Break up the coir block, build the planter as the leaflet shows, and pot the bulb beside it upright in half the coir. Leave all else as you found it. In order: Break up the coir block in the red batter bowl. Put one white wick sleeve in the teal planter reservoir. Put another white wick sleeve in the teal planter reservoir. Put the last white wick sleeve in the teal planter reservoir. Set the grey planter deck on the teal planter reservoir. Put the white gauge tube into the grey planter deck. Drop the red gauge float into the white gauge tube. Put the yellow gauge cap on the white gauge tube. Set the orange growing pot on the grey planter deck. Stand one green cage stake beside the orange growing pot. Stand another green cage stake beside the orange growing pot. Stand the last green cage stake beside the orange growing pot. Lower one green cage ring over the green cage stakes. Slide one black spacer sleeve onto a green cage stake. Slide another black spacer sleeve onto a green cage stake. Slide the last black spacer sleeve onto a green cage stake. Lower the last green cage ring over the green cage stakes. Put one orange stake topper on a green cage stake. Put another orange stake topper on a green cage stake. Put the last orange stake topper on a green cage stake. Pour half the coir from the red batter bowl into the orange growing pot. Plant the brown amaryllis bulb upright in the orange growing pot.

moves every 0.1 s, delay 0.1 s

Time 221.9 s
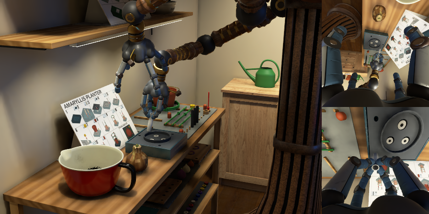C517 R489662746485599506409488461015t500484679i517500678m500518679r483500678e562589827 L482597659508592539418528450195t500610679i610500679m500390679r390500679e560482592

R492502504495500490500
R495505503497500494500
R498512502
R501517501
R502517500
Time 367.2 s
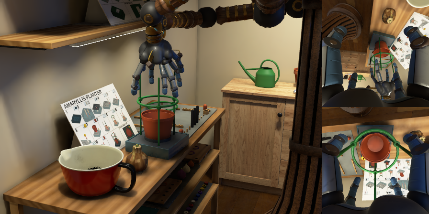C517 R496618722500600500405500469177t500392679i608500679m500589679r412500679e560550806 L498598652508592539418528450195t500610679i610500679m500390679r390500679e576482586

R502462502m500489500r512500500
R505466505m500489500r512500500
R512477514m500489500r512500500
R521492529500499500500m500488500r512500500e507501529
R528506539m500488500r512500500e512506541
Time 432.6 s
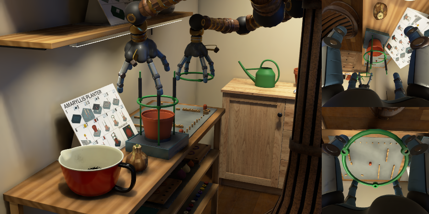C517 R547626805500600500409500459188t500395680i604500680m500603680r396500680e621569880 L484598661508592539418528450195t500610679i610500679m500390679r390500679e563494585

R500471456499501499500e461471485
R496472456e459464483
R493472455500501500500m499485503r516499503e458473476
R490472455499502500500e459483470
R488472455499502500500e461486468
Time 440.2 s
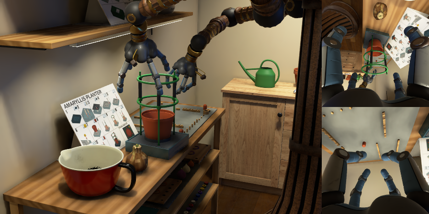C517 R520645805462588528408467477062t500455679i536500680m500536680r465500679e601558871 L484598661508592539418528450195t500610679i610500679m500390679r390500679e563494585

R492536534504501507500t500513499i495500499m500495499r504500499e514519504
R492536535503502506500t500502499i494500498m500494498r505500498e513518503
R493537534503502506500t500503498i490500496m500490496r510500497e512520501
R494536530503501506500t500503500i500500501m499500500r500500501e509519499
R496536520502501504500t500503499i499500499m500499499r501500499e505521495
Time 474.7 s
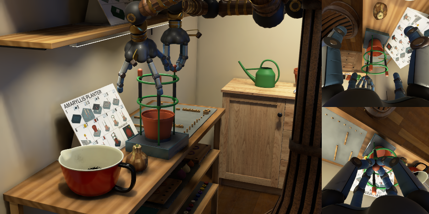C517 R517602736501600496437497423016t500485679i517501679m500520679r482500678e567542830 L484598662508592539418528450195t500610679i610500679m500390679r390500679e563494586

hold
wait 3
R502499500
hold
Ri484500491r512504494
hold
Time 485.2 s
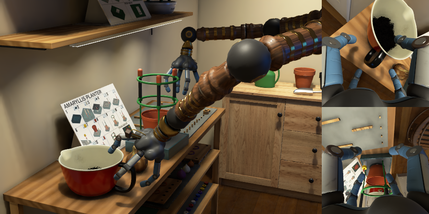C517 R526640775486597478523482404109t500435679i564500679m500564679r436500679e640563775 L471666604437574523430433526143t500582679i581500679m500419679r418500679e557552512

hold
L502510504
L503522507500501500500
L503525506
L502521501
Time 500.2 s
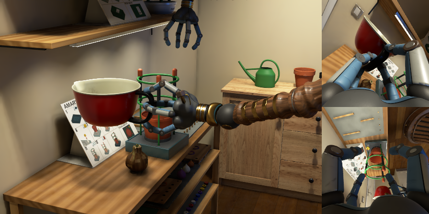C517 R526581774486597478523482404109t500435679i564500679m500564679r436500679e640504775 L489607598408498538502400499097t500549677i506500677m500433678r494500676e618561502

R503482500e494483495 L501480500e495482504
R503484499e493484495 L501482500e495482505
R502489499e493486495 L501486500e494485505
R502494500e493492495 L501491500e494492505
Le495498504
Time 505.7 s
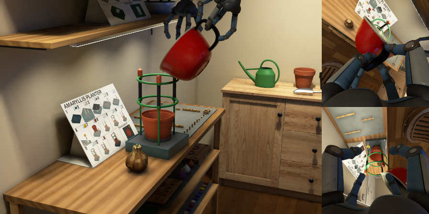C517 R526573775486597478523482404109t500435679i564500679m500564679r436500679e640494775 L550551694448581527427442537097t500549677i506500677m500433678r494500677e541488581

hold
L502496497501500501500
hold
hold
hold
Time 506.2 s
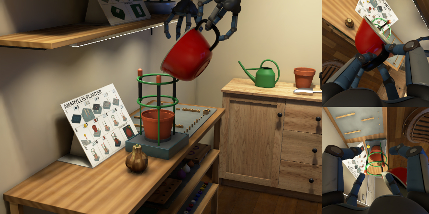C517 R526573775486597478523482404109t500435679i564500679m500564679r436500679e640494775 L550551694449582526427443537097t500549677i506500677m500433678r494500677e541488581

hold
hold
L497492499501500500500
L493488501499500498500
L490487501499500497500t500463483m501564472
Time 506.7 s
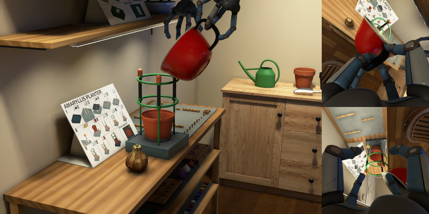C517 R526573775486597478523482404109t500435679i564500679m500564679r436500679e640494775 L549550694451583526426445537096t500549677i506500677m500433678r494500677e541488580

L491488501499500496500m501565470
L490487502499500496500
L491487503499500496500
L491488504499500497500
L490489504498500497500e500493508
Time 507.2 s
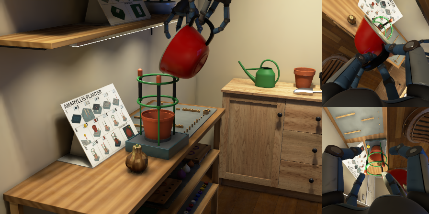C517 R526573775486597478523482404109t500435679i564500679m500564679r436500679e640494775 L543546696460589522421454540096t500549677i506500677m501433678r494500677e541484581

L489489504498500496500e500492508
L489489504499500496500e500493507
L490490503499500497500e500495506
L492491502499500498500e500496506
L495492500500500499500e501499507
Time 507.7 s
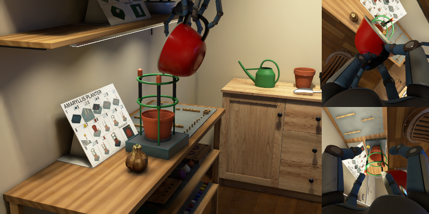C517 R526573775486597478523482404109t500435679i564500679m500564679r436500679e640494775 L536543700469594517416465542096t500549677i506500677m501433678r494500677e541481584

L498493500500500499500e501500506
L498494499e500497504
L499495499500500500500e500497504
L498494499500500500500e501500506
L498493499500500500500e501500506
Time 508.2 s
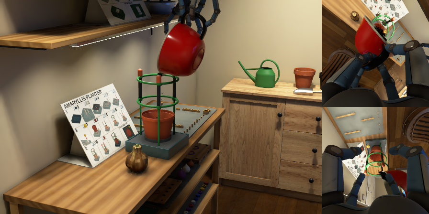C517 R526573775486597478523482404109t500435679i564500679m500564679r436500679e640495775 L534542701473595515415469543096t500549677i506500677m501433678r494500677e541480586

L498494499501500500500e500497503
L499495499501500500500
L498494499500500500500
L499494499500500500500
L499494500500500500500
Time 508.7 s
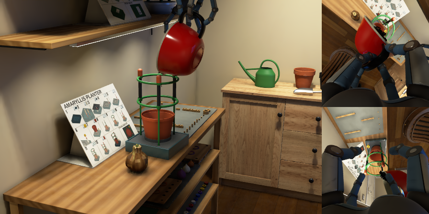C517 R526573775486597478523482404109t500435679i564500679m500564679r436500679e640494775 L532541701475596514414471543096t500549677i506500677m501433678r494500677e541479587

L499494500500500499500
L498494499m499565470
L498495499500500500500
L498494499500500500500
L498494499500500499500
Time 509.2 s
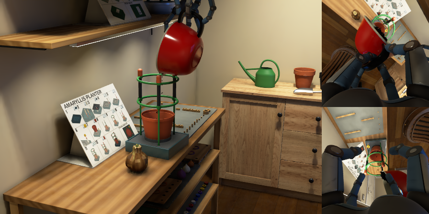C517 R526573775486597478523482404109t500435679i564500679m500564679r436500679e640494775 L531540702477597513414474543096t500550677i506500677m500433678r494500677e541479588

L499494499
L499494500500500500500
L498494500500500500500
L498494500500500499500
L498495499
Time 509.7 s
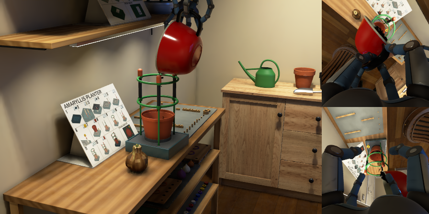C517 R526573775486597478523482404109t500435679i564500679m500564679r436500679e640494775 L529539703480597511413477544096t500550677i506500677m500433678r494500677e541478590

L498495499500500500500
L499495499500500499500
L499494499
L498494499500500499500
L498494500
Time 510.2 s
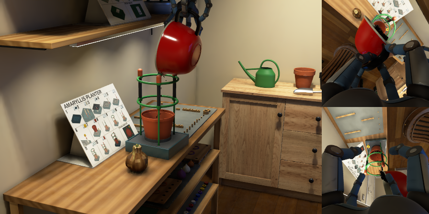C517 R526573775486597478523482404109t500435679i564500679m500564679r436500679e640494775 L527539704483598510412480544096t500550677i506500677m500434678r494500677e542478592

L498495500500500500500
L498495499500500499500
L498494499500500499500
L498494499500500499500
L498494499
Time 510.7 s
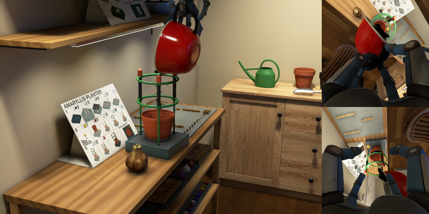C517 R526573775486597478523482404109t500435679i564500679m500564679r436500679e640494775 L525538705485598509412483544096t500550677i506500677m500434678r494500677e542477594

L499495499500500499500
L499495500499500499500
L498495500
L498495500500500499500
L498495499
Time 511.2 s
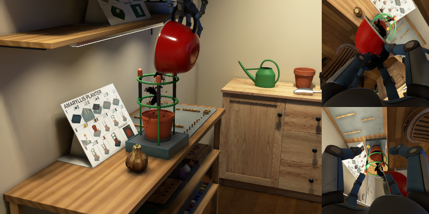C517 R526573775486597478523482404109t500435679i564500679m500564679r436500679e640494775 L523538706487599508412485545096t500550677i506500677m500434678r494500677e542477596

L498495499500500499500
L498495499499500499500
L498495499499500499500
L499495500500500499500
L498495500500500499500
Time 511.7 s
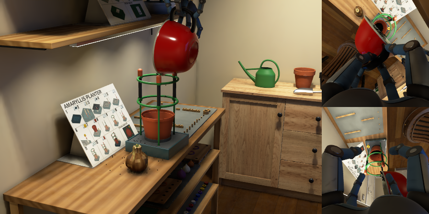C517 R526573775486597478523482404109t500435679i564500679m500564679r436500679e640494775 L521537707490599506411488545096t500550677i506500677m500434678r494500677e543476598

L498495499500500498500
L498494499499500498500
L498495499
L498495499500500499500
L498495499500500499500
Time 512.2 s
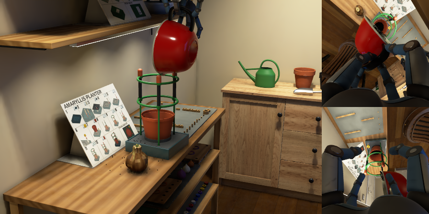C517 R526573775486597478523482404109t500435679i564500679m500564679r436500679e640494775 L520537708493600505411491545096t500550677i506500677m500434678r494500677e543476601

L500495499500500499500
hold
hold
hold
hold
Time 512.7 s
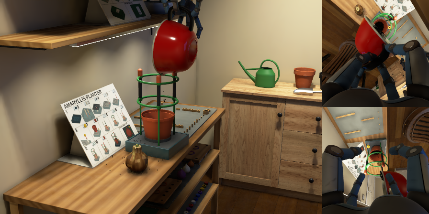C517 R526573775486597478523482404109t500435679i564500679m500564679r436500679e640494775 L519537708494600505411492545096t500550677i506500677m500434678r494500677e544476601

hold
hold
hold
hold
hold
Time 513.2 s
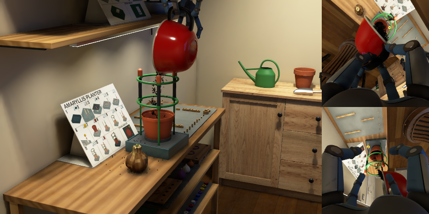C517 R526573775486597478523482404109t500435679i564500679m500564679r436500679e640494775 L519537708494600505411492545096t500550677i506500677m500434678r494500677e544476601

hold
L502495496
L502495495e501498503
L502496496e501497505
Le502499506
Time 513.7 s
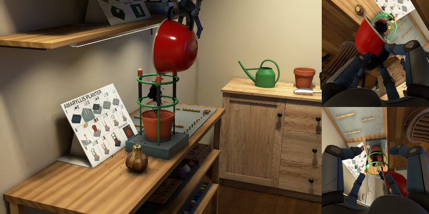C517 R526573775486597478523482404109t500435679i564500679m500564679r436500679e640494775 L519536708494600505411492545096t500550677i506500677m500434678r494500677e544475601

hold
hold
hold
hold
hold
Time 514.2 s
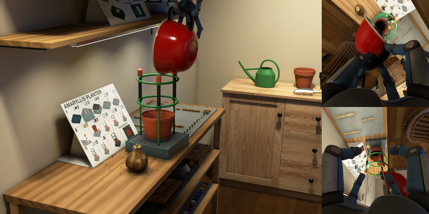C517 R526573775486597478523482404109t500435679i564500679m500564679r436500679e640494775 L519536708494600505411492545096t500550677i506500677m500434678r494500677e544475601

hold
hold
hold
hold
hold
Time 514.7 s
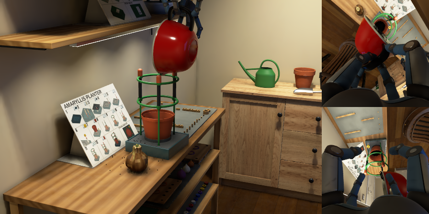C517 R526573775486597478523482404109t500435679i564500679m500564679r436500679e640494775 L519536708494600505411492545096t500550677i506500677m500434678r494500677e544475601

hold
hold
hold
hold
hold
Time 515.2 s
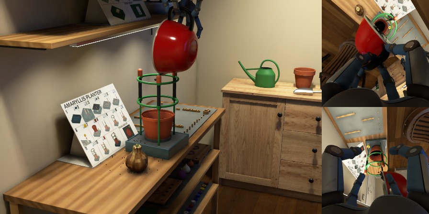C517 R526573775486597478523482404109t500435679i564500679m500564679r436500679e640494775 L519536708494600505411492545096t500550677i506500677m500434678r494500677e544475601

hold
hold
hold
hold
hold
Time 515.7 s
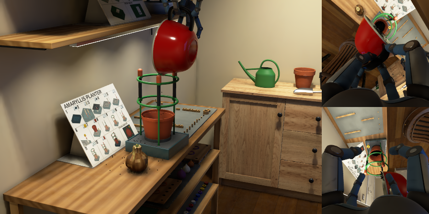C517 R526573775486597478523482404109t500435679i564500679m500564679r436500679e640494775 L519536708494600505411492545096t500550677i506500677m500434678r494500677e544475601

hold
hold
hold
hold
hold
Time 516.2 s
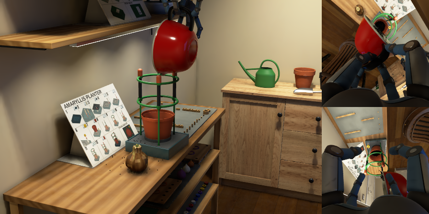C517 R526573775486597478523482404109t500435679i564500679m500564679r436500679e640494775 L519536708494600505411492545096t500550677i506500677m500434678r494500677e544475601

hold
hold
Lt500464484m498564469
hold
hold
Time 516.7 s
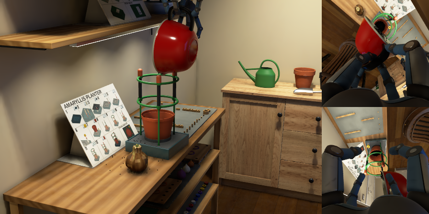C517 R526573775486597478523482404109t500435679i564500679m500564679r436500679e640494775 L519536708494600505411492545096t500550677i506500677m499434678r494500677e544475601

L505497496500500501500
L509498495501500503500
L510498495502500504500
L509498494502500504500
L511499493502500504500
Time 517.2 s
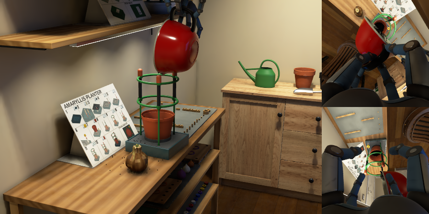C517 R526573775486597478523482404109t500435679i564500679m500564679r436500679e640494775 L522537707489599507411487545096t500550677i506500677m499434678r494500677e543476598

L514500492502500505500m501564470
L517502490503500506500
L519503489503501506500
L522504487504500507500e498505486
L525506486505500509500e498505484
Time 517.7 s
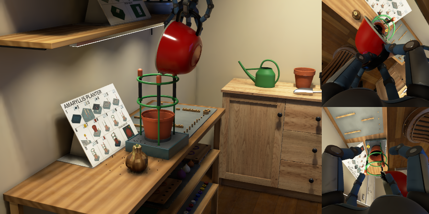C517 R526573775486597478523482404109t500435679i564500679m500564679r436500679e640494775 L530539703478597512414475544096t500550677i506500677m500434678r494500677e542479591

L528509485505500511500e499510485
L529510484506500511500e500512487
L528512484506500512500e500510488
L527513485506500512500e501510492
L526514486506500512500
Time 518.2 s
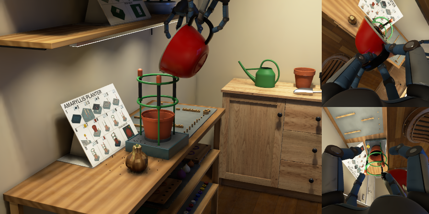C517 R526573775486597478523482404109t500435679i564500679m500564679r436500679e640494775 L542545697460589521420455540096t500550678i506500677m500434678r494500677e541483581

L525514486506500513500
L524515486506500513500
L523516487506500513500
L522517488506500513500
L521517489507501513500
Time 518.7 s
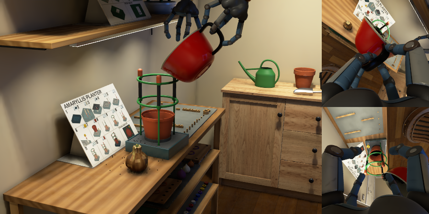C517 R526573775486597478523482404109t500435679i564500679m500564679r436500679e640494775 L554555690442576530432435534097t500550678i506500677m500434677r494501677e542491580

L520517489507501513500
L519514489506500513500
L519502489504499509500
L519491488
L509484484499500500500
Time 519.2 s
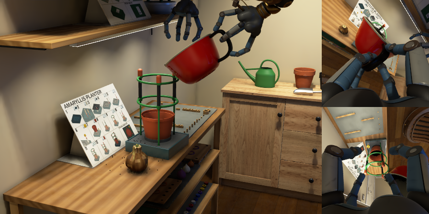C517 R526573775486597478523482404109t500435679i564500679m500564679r436500679e640494775 L565562685430561537446421528097t500550678i506501677m500434677r494501677e545500585

L496483480498501498500
L480486475500502501500
L470493471503504504500
L465498470505504507500
L465501470506503508500
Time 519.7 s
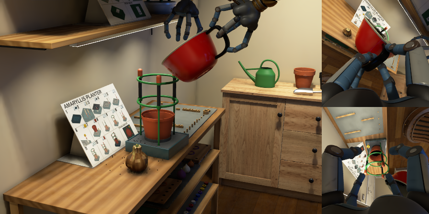C517 R526573775486597478523482404109t500435679i564500679m500564679r436500679e640494775 L557557673433563539445422531097t500550678i506501677m500434677r494501677e542492569

L467503471506503509500
L469504472506503509500
L469506471507502509500
L469508470507502509500
L470509470507501510500
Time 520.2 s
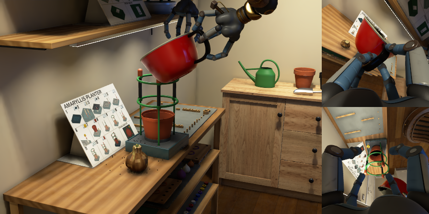C517 R526573775486597478523482404109t500435679i564500679m500564679r436500679e640494775 L538561658428551547456414526097t500550678i506501677m500434677r494501677e544484543

L471510469507501510500
L472512469507500510500
L472512469507500510500
L474513469506499510500e522525466
L475514468506498510500e528534464
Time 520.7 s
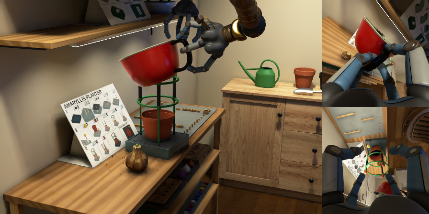C517 R526573775486597478523482404109t500435679i564500679m500564679r436500679e640494775 L521568642423537552468407519097t500550678i506501677m500434677r494501677e551485523

L477515468507498510500e534541463
L477515468506498510500t500463483m501563471e537543467
L479517467506497510500e533539475
L480517467506496511500e537544479
L481518469506496511500e536544484
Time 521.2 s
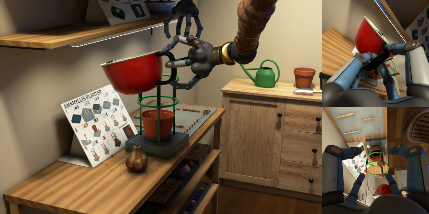C517 R526572774486597478523482404109t500435679i564500679m500564679r436500679e640494775 L507578625417523551479403510097t500550678i506501677m500434677r494501677e568501504

L483518469505496510500e535541489
L485518470505495510500e536542493
L487518471505495510500e528537500
L489517473504495509500
L490517474503495509500
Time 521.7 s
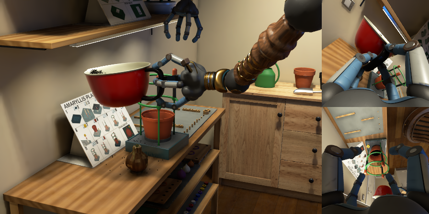C517 R526572774486597478523482404109t500435679i564500679m500564679r436500679e640494775 L497589607411510544490401504097t500550678i506501677m501434677r494501677e586519496

L491517474503494509500e523534507
L492515475503494509500e526536508
L497508484e513523509
L500499495
Lm498563472
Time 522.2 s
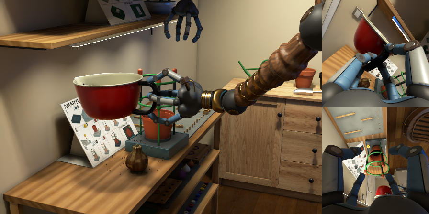C517 R526572774486597478523482404109t500435679i564500679m500564679r436500679e640494775 L493598596407503537497400502097t500550678i505501677m502434677r494501677e595530496

hold
L501497501502500506500
L501497500503500507500
hold
L501496499502499506500
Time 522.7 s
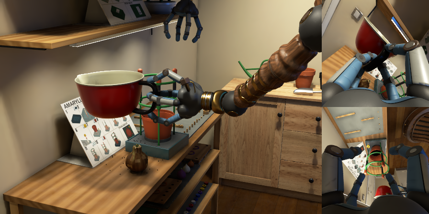C517 R525573775486597478523482404109t500435679i564500679m500564679r436500679e639494775 L493598596407501538499400500097t500550678i506501677m499434677r494501677e595531497

hold
L502497501502500505500
hold
hold
hold
